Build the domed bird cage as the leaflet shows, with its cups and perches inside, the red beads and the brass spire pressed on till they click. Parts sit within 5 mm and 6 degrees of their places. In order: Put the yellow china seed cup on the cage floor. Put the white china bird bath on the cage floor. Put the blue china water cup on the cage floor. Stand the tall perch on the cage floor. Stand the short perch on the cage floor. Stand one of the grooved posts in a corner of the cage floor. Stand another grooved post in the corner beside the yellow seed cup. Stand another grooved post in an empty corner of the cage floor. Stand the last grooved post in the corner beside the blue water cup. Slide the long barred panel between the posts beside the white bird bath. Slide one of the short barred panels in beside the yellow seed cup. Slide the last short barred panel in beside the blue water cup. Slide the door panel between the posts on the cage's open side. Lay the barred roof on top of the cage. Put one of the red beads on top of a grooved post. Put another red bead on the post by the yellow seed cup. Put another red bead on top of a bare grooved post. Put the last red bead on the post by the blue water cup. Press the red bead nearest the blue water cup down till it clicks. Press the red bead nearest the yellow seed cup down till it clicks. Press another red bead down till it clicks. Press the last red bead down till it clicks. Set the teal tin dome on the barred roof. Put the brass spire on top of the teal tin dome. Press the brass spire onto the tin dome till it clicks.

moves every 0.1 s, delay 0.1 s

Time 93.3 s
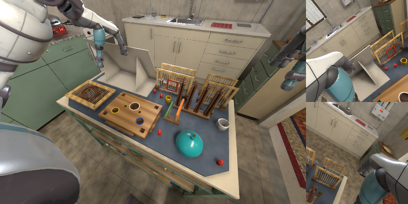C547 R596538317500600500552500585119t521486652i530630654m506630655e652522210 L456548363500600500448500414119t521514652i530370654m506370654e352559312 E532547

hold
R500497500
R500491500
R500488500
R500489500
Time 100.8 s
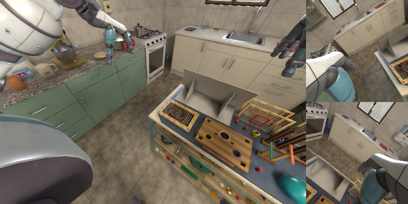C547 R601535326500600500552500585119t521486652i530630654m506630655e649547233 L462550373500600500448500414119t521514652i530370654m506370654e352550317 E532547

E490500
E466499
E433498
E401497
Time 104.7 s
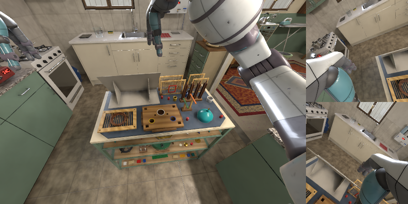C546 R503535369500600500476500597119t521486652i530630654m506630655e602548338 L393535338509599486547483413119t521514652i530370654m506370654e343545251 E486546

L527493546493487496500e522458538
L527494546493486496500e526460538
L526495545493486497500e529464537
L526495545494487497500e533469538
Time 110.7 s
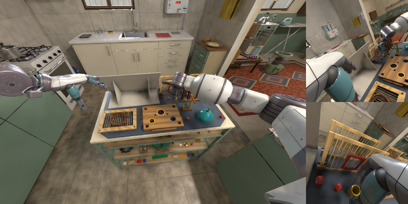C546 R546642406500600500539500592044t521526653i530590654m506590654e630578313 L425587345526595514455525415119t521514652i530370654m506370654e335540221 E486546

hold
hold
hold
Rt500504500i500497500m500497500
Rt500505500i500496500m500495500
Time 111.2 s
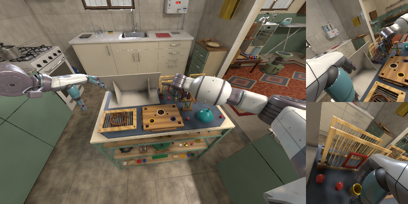C546 R546644406500600500539500592044t521526653i530590654m506590654e629579313 L425587345526595514455525415119t521514652i530370654m506370654e335540221 E486546

Rt500505500i500496500
Rt500504500i500496500m500495500
Rt500504500i500496500m500495500
Rt500504500i500496500m500495500
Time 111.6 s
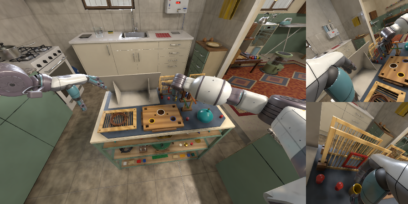C546 R546644406500600500539500592032t521532653i530585654m506584654e629579313 L425587345526595514455525415119t521514652i530370654m506370654e335540221 E486546

Rt500504500i500496500m500495500
Rt500504500i500496500m500495500
Rt500499500i500496500m500501500
Rt500503499i500499500m500499499
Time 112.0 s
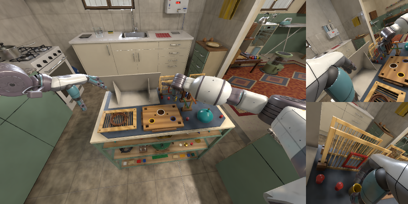C546 R546644406500600500539500592025t522534654i529581655m506579655e629579313 L425587345526595514455525415119t521514652i530370654m506370654e335540221 E486546

Rt500509498i500497499m500497499
Rt501512497i500496499m500496499
R500497500t501509498
R500490500t501510498i500495499
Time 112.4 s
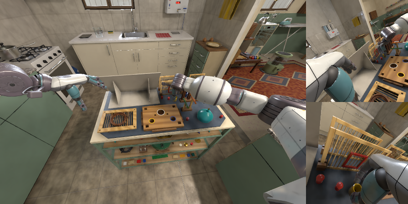C546 R546644406500600500539500592023t522536653i530580655m506580655e629579313 L425587345526595514455525415119t521514652i530370654m506370654e335540221 E486546

R500486500t501509498
R500486500
R500490500m500496498
R500495500
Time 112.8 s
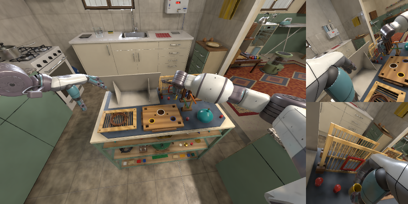C546 R546638406500600500540500592023t522536653i530580655m506580655e630577313 L425587345526595514455525415119t521514652i530370654m506370654e335540221 E486546

hold
hold
R497490497
R492480492
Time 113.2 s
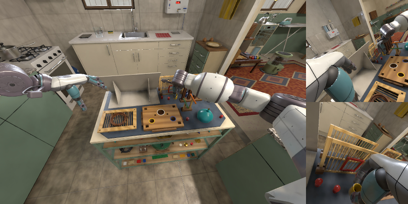C546 R546637406500600500540500592023t522536653i530580655m505580654e630577313 L425587345526595514455525415119t521514652i530370654m506370654e335540221 E486546

R482475483i500494498e497493506
R473476474t500509498e493495508
R467480467e489499509
R465483464499499500500t501511497i500493498m501496499e487502509
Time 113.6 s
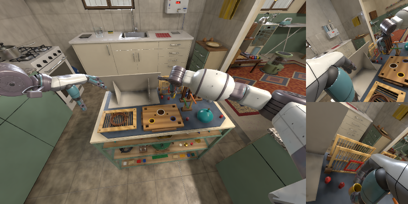C546 R538627398500600501539499592023t522536653i530580654m505579654e629575315 L425587345526595514455525415119t521514652i530370654m506370654e335540221 E486546

R466488461499496500500t501513497m501495499e489504507
R468491459500493500500i499492498e492504505
R468495457500490500500e492505504
R467497457500489500500e491506504
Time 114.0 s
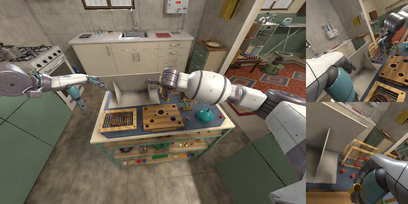C546 R523622380500600501533499595023t521536653i530580654m506580655e625576318 L425587345526595514455525415119t521514652i530370654m506370654e335540221 E486546

R467500458500489500500e489507505
R466502459500489501500e486509506
R466506460499492501500t501512497i500493498e481513508
R467509462499495500500t501510497i500494498m500496498e476516509
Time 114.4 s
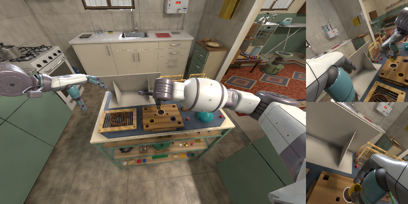C546 R509622362499600502517498598023t521536653i530580654m506579655e620579320 L425587345526596514455525415119t521514652i530370654m506370654e335540221 E486546

R472518467t501509498i500495499e476518507
R479525476500499500500
R489526486
R497521496
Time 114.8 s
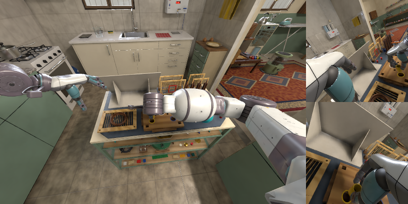C546 R498630350499600502514498599023t522536653i530580654m506579654e611586322 L425587345526595514455525415119t521514652i530370654m506370654e335540221 E486546

R500513499
hold
hold
R500503501
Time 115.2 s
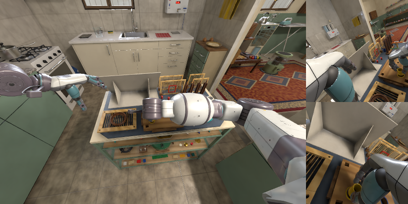C546 R498635349499600502514498599023t522536653i530580655m506579654e610590321 L425587345526596514455525415119t521514652i530370654m506370654e335540221 E486546

R500507501
R500509501
R500508500
R500505500
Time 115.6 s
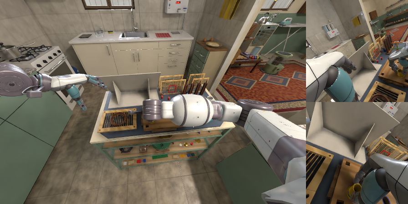C546 R498638350499600502514498599023t522536653i530580655m506579654e610591320 L425587345526595514455525415119t521514652i530370654m506370654e335540221 E486546

hold
hold
hold
R500507500e500500500
R500513500e500502499
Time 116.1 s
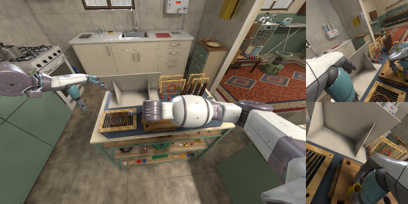C546 R498639350499600502514498599023t522536653i530580655m506579654e610591320 L425587345526595514455525415119t521514652i530370654m506370654e335540221 E486546

R500510499
hold
L500500500
hold
Rt501507499i500496499m500497500
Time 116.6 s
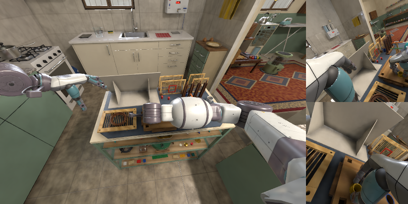C546 R498642349499600502514498599023t522536653i530580655m506579654e610592320 L425586345526595514455525415119t521514652i530370654m506370654e335540221 E486546

Rt500502500i500499500m500499500
Rt500499500i500501500m500500499
Rm500501500
Ri500501500m500501500
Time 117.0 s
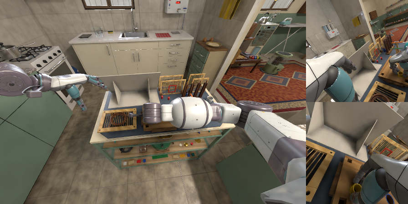C546 R498642349499600502514498599026t522534654i530581655m506580654e610592320 L425587345526595514455525415119t521514652i530370654m506370654e335540221 E486546

Rt500499500i500501500m500501500
Rt500497500i500503500m500503500
Rt500493500i500507500m500507500
Ri500506500
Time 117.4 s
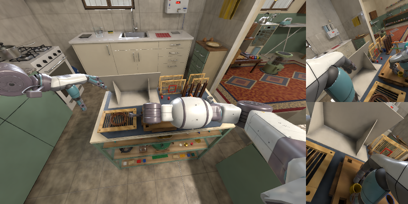C546 R498642349499600502514498599030t521532653i530583655m506583655e610592320 L425587345526595514455525415119t521514652i530370654m506370654e335540221 E486546

hold
Rt500499500
hold
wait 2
R500490501t500498500i500502500m500503500
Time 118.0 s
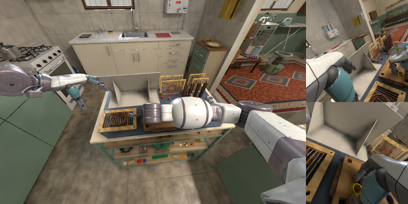C546 R498642349499600502514498599040t521527653i530588655m506588655e610592320 L425587345526595514455525415119t521514652i530370654m506370654e335540221 E486546

R502480501t500494500i500506500m500507500
R510474505t500493500i500507500m500508500
R520473510e519480499
R531472516t500497500e529474494
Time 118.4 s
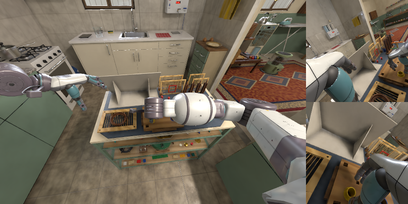C546 R501633351499600502514498599053t521522653i530595655m506595655e612589320 L425587345526595514455525415119t521514652i530370654m506370654e335540221 E486546

R537472518e535473489
R540474519500500500500e537473485
R541475520e537473482
R543477520e536473479
